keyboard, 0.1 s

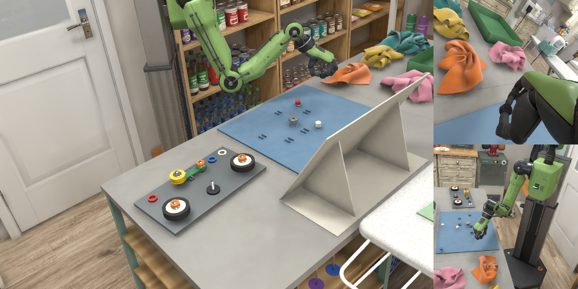R 322 676 1439, 1 100 0, 98 -1 -18, 8, tips 18 30 107, 18 62 108, 7 45 63, -10 43 55. Base. Camera 760, -6 54 84, 99 12 0

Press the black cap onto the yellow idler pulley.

> a1 r1 s16 e4 x8
